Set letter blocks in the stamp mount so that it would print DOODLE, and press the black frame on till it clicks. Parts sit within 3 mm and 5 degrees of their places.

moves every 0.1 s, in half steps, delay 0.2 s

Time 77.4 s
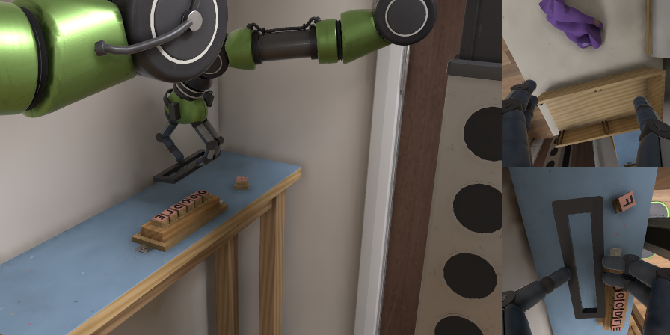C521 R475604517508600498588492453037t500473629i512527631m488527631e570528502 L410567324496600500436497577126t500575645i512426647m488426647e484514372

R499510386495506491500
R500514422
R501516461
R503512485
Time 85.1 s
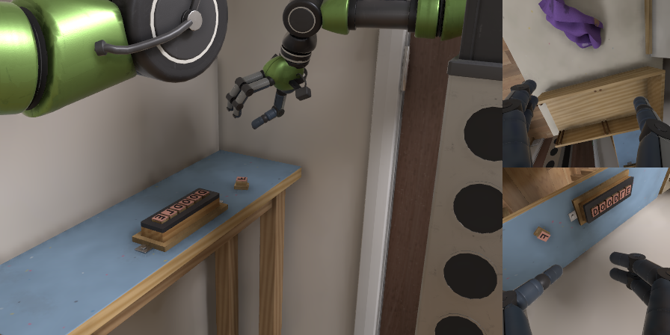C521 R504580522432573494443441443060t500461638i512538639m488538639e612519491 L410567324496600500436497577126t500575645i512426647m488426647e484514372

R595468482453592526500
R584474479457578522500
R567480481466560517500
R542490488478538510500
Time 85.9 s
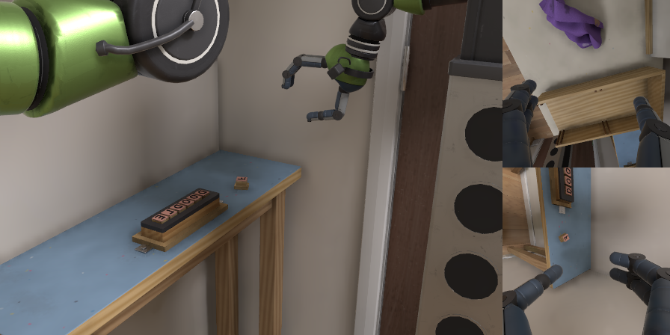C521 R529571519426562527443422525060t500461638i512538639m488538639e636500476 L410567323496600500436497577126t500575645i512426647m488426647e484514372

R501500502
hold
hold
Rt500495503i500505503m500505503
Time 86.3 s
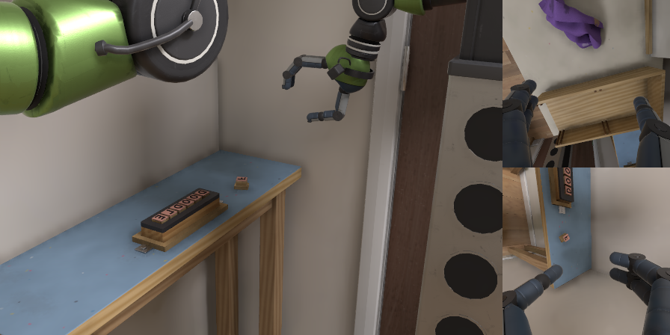C521 R529571519426562527443422525060t500461638i512538639m488538639e636500476 L410567324496600500436497577126t500575645i512426647m488426647e484514372

Rt500483508i500517508m500517508
Rt500474508i500528508m500528508
Rt500473505i500525505m500525505
Ri500520501m500520501
Rt500489499i500510499m500510499
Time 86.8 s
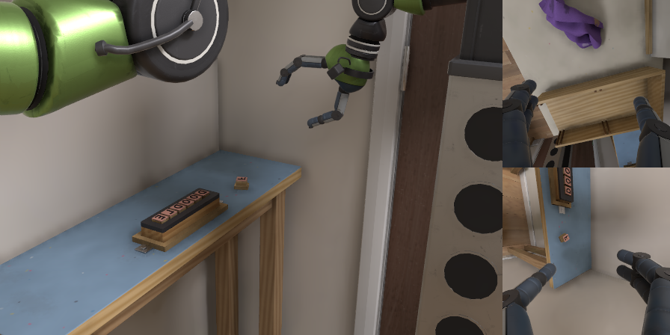C521 R528571519426562527443421525092t500445645i512554646m488554646e636500476 L410567324496600500436497577126t500575645i512426647m488426647e484514372

hold
hold
R493510504500502500500t500504500i500496500m500496500
R482522508495506498500t500512500i500488500m500488500
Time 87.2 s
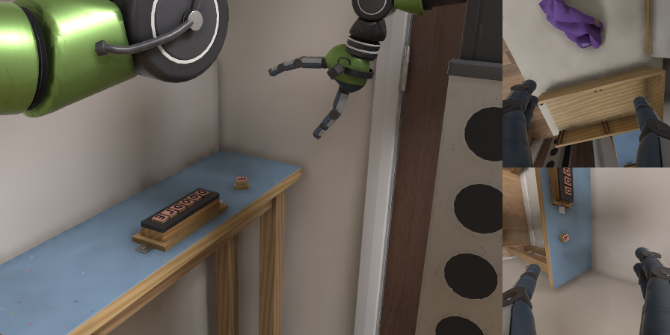C521 R528571519426562527443421525126t500426645i512573647m488573647e636500476 L410567324496600500436497577126t500575645i512426647m488426647e484514372

R462542514481520495500t500512500i500488500m500488500
R447560520463538491500t500511500i500489500m500489500
R428576524443556493500t500511500i500489500m500489500
R419588527430566498500t500512500i500489500m500489500
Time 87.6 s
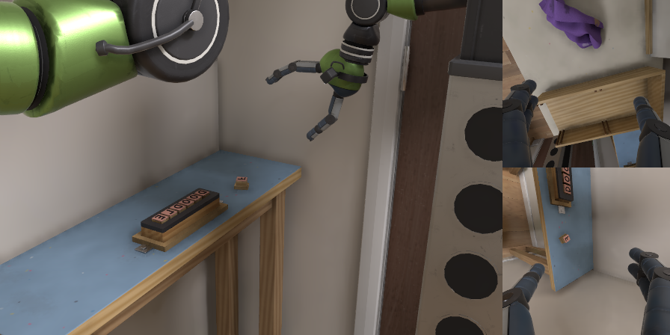C521 R525575520428564528444423531111t500435646i512563647m488563647e632504478 L410567323496600500436497577126t500575645i512426647m488426647e484514372

R412596531422568507500t500511500i500489500m500489500
R415600533425566517500t500511500i500489500m500489500
R431594529442550519500t500511500i500489500m500489500
R452582520463532516500t500511500i500489500m500489500
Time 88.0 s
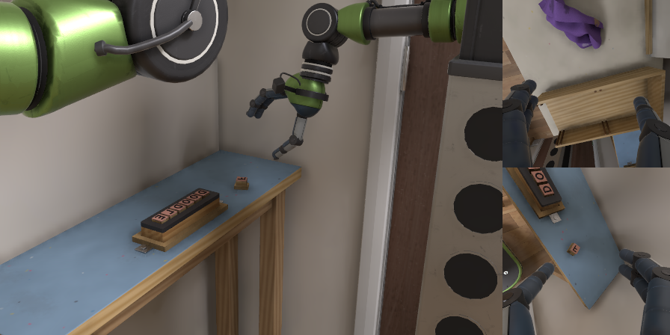C521 R511591524440576526464446576085t500448646i512551647m488551647e610518480 L410567323496600500436497577126t500575645i512426647m488426647e484514372

R475556512483514510500t500512500i500488500m500488500
R491530505t500512500i500488500m500488500
Rt500512500i500488500m500488500
Rt500502499i500498499m500498499
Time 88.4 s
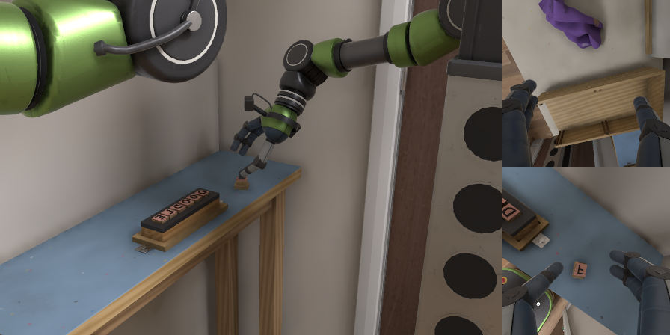C521 R500606528438576519489468594059t500461646i512538647m488538647e596524485 L410567324496600500436497577126t500575645i512426647m488426647e484514372

R502500499500500500500t500508498i500494499m500494499
R503500501t500502500i500498500m500498500
Rt500508499i500494499m500494499
Rt500502501i500497500m500497500
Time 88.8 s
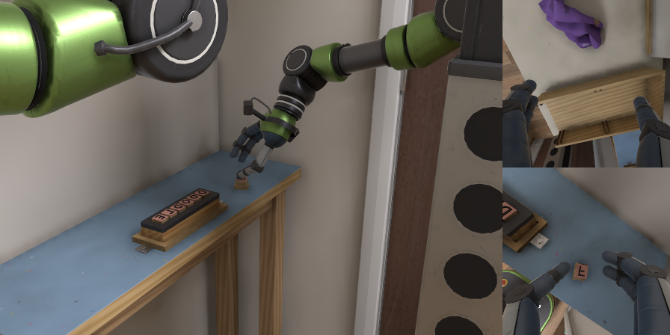C521 R500607528438576519489468594042t500470645i512529647m488529647e595524486 L410567324496600500436497577126t500575645i512426647m488426647e484514372

R503500501t500504499i500496499m500496499
R502516499t500499501i500500501m500500501
R503534498i500500501m500499501
R503540498i500500501m500500501
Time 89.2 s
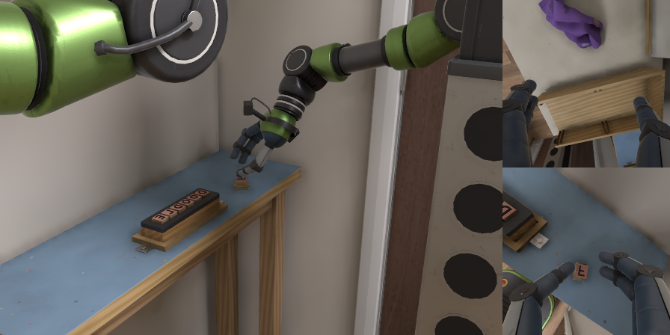C521 R500608528438576519489468594032t500476645i512525646m488525646e595524486 L410567324496600500436497577126t500575645i512426647m488426647e484514372

R504534500498502501500
R503520501
hold
hold
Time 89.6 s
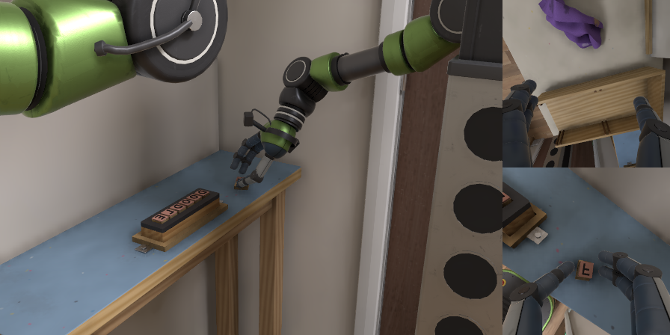C521 R500613528438576519490468594032t500475646i512524647m488524647e593525487 L410567324496600500436497577126t500575645i512426647m488426647e484514372

hold
Rt500509500m500495501
Rm500493500
Rm500492500
Rm500491499
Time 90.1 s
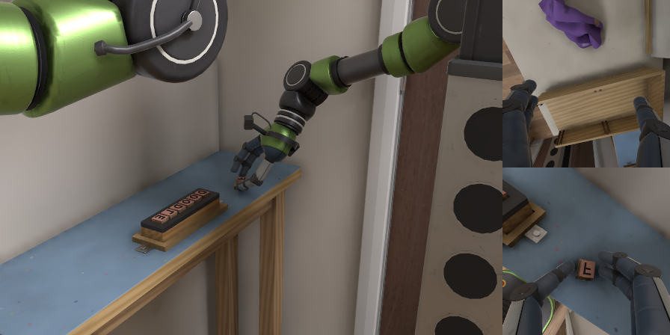C521 R501615528438576519490469595030t500476646i512524647m488523647e593525487 L410567324496600500436497577126t500575645i512426647m488426647e484514372

Rm500491499
Rt500502500m500490498
Rt500503499m500490497
Rt500505498
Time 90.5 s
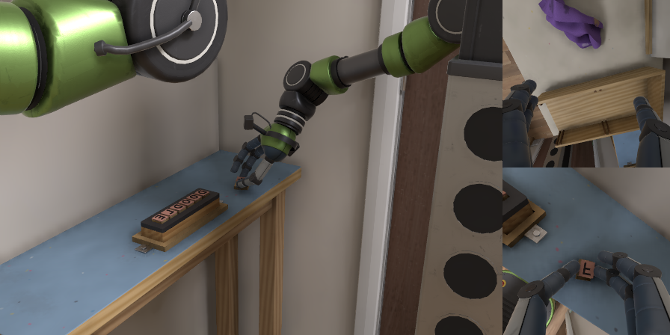C521 R501615528438576519490469595020t500483646i512524647m488515647e593525487 L410567324496600500436497577126t500575645i512426647m488426647e484514372

Rt500506497
Rt500508497
Rt500509497
hold
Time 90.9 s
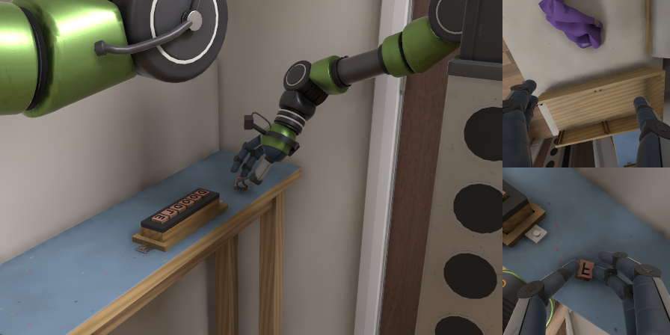C521 R501615528438576519490469595019t500483646i512524647m488514647e593525487 L410567324496600500436497577126t500575645i512426647m488426647e484514372

hold
R503494501
R498488501500504500500
R485488506500530500500
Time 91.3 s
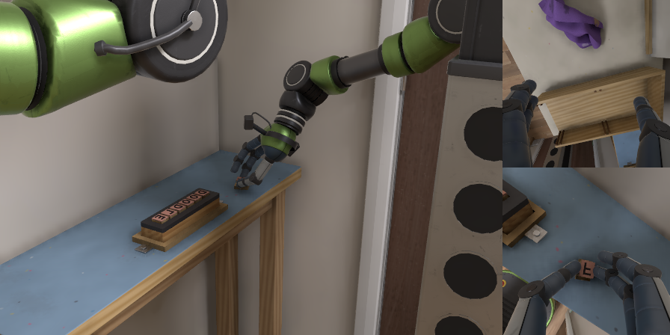C521 R501615528438576519490469595018t500485645i512524647m488515648e593525487 L410567324496600500436497577126t500575645i512426647m488426647e484514372

R469490510502558499500
R462494510500576500500
R464496509501574502500
R473498506499552503500
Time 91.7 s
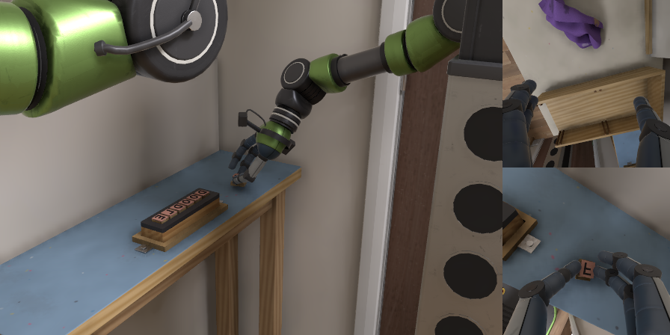C521 R498613529443576529506468595018t500485645i512524647m488515648e595525489 L410567324496600500436497577126t500575645i512426647m488426647e484514372

R481498503
hold
hold
R503500501
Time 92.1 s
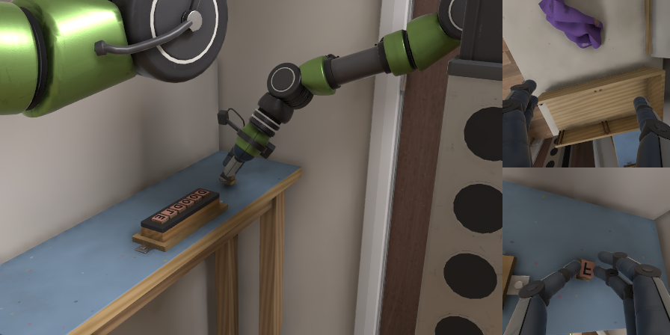C521 R492613531456576547538468587017t500485645i512524647m488515648e596525494 L410567324496600500436497577126t500575645i512426647m488426647e484514372

hold
hold
R503502501
R504506503501500502500
R502508503
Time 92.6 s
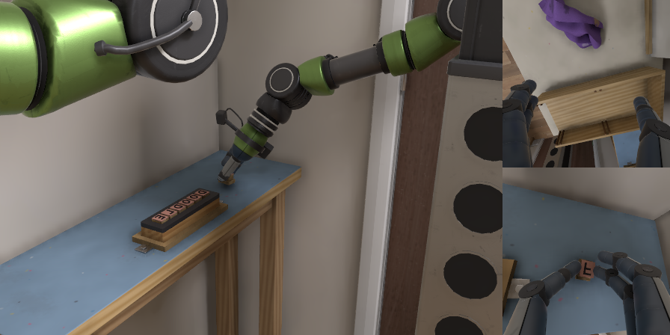C521 R492613531456576547538469587017t500485645i512524647m488515648e596525494 L410567324496600500436497577126t500575645i512426647m488426647e484514372

R501510502
R503508501
R503508501
R503508501498500501500
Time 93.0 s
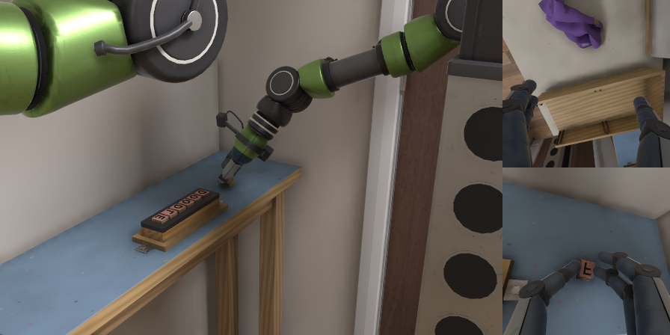C521 R492614531455576548539468587017t500485645i512524647m488515648e595525495 L410567324496600500436497577126t500575645i512426647m488426647e484514372

R503508501
R503498501500500500500
hold
hold
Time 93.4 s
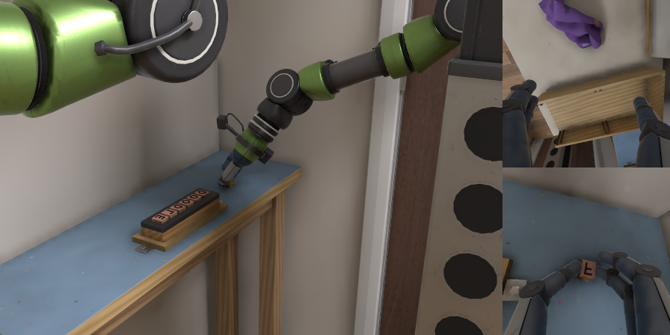C521 R492615531455576547539469587017t500486645i512524647m488516648e595525495 L410567324496600500436497577126t500575645i512426647m488426647e484514372

hold
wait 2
Rt500499501m500493498
Rt500499500m500498500
R503498501i500501500m500501500
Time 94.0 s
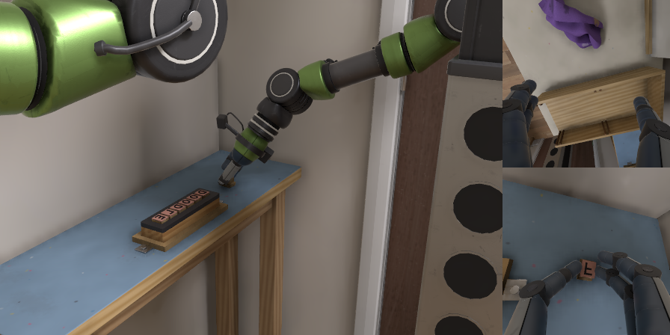C521 R492615531455576548539468587017t500486645i512524647m488516648e595525495 L410567324496600500436497577126t500575645i512426647m488426647e484514372

Rt500499499i500503500m500503500
Rt500498499i500505500m500504499
Rt500493500i500506500m500507499
Rt500488501i500508500m500511499
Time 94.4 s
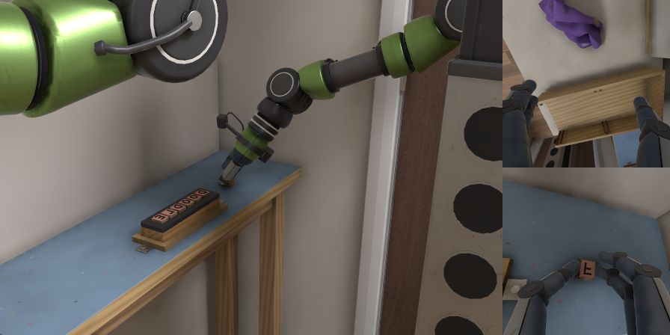C521 R492615531455576548539468587020t500484645i512525647m488518648e595525495 L410567324496600500436497577126t500575645i512426647m488426647e484514372

Ri500504500
Ri500500499m500505499
Rt500497500i500496500
Ri500496500
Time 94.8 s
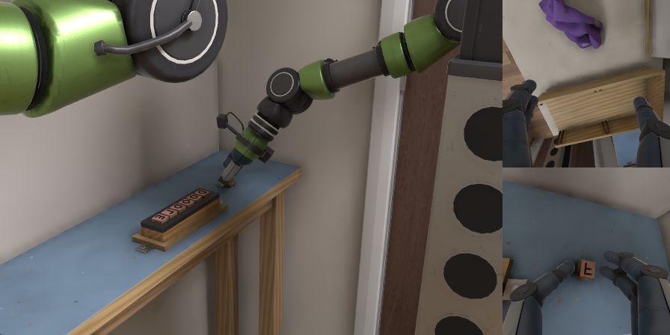C521 R492615531455576548539468587036t500476645i512531647m488525647e595525495 L410567324496600500436497577126t500575645i512426647m488426647e484514372

R503496501
R503494501
R503492501
R503488501
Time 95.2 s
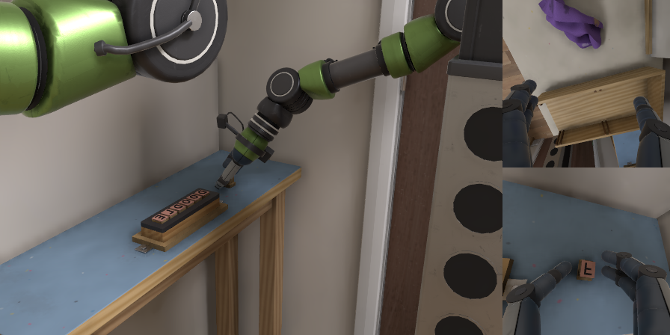C521 R492615531455576548539468587040t500471646i512529647m488528646e595525495 L410567324496600500436497577126t500575645i512426647m488426647e484514372

R501478502
R501470502
R501464502
R502462499
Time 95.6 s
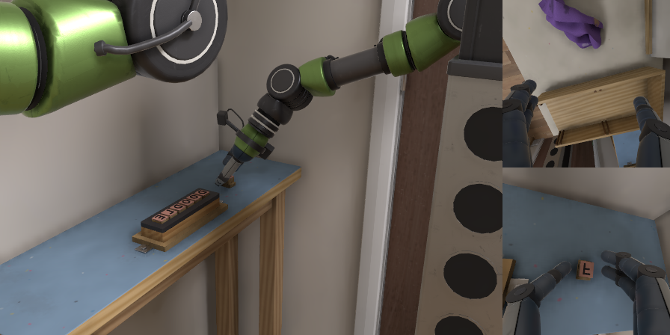C521 R492612531455576547539469587040t500471646i512528647m488528646e596525494 L410567324496600500436497577126t500575645i512426647m488426647e484514372

R503462501
R506460499501496497500
R515446498505482493500
R527434494513462486500
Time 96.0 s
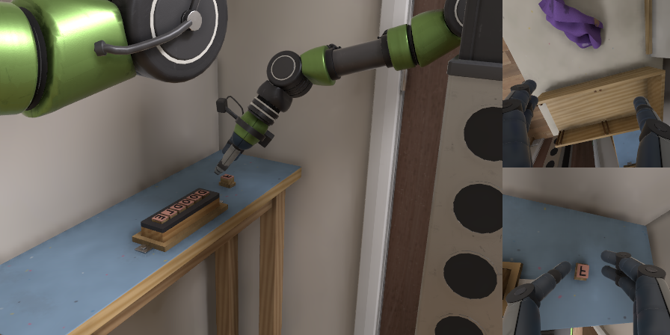C521 R492606531455576547538468587040t500471646i512528647m488528646e599524493 L410567324496600500436497577126t500575645i512426647m488426647e484514372

R543436490524436477500
R557448487536418473500
R565460485545408478500
R566468484548408483500
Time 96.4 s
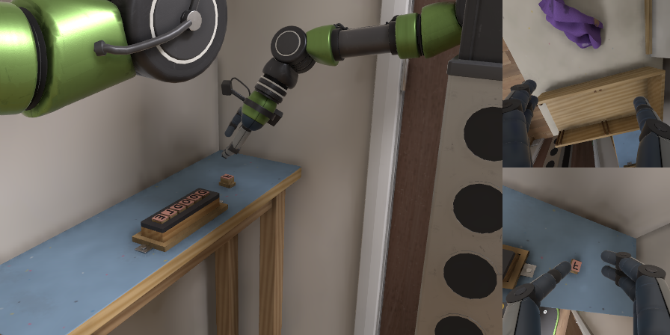C521 R496595530451576543517460590040t500471646i512528647m488528646e603523490 L410567324496600500436497577126t500575645i512426647m488426647e484514372

R564476483545414491500
R558480486537428498500
R548484487525452500500
R535486492514474501500
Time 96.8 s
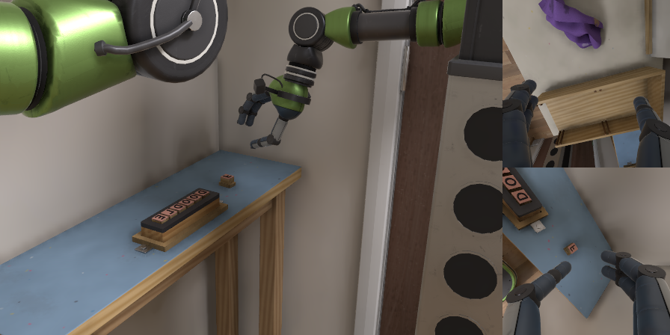C521 R506589527440572534469439573040t500471646i512528647m488528646e611519484 L410567324496600500436497577126t500575645i512426647m488426647e484514372

R519492497
hold
R503500501
R501500502500500500500
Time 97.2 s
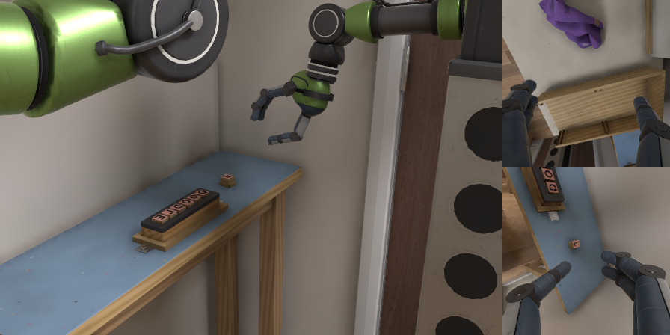C521 R514586524431568526450430551040t500471646i512528647m488528646e616515478 L410567323496600500436497577126t500575645i512426647m488426647e484514372

hold
hold
hold
hold
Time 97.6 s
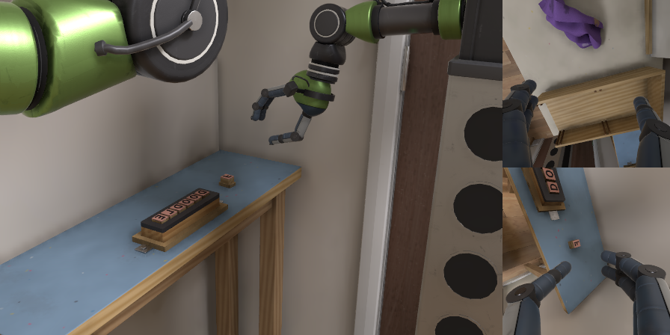C521 R514586524431568526450430551040t500471646i512528647m488528646e616515478 L410567324496600500436497577126t500575645i512426647m488426647e484514372

hold
hold
hold
hold
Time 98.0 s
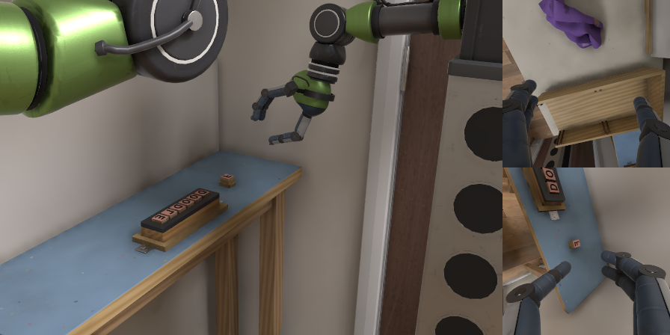C521 R514586524431568526450430551040t500471646i512528647m488528646e616515479 L410567324496600500436497577126t500575645i512426647m488426647e484514372

hold
hold
hold
hold
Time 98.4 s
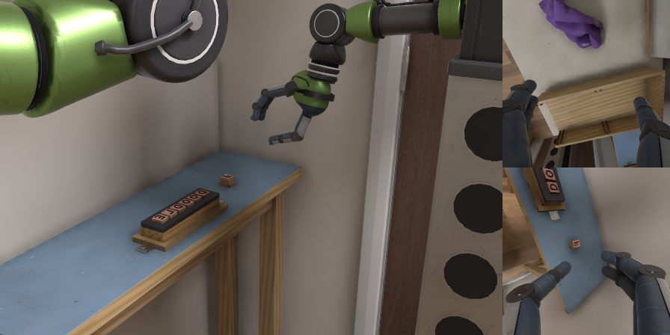C521 R514586524431568526450430551040t500471646i512528647m488528646e616515479 L410567324496600500436497577126t500575645i512426647m488426647e484514372

done
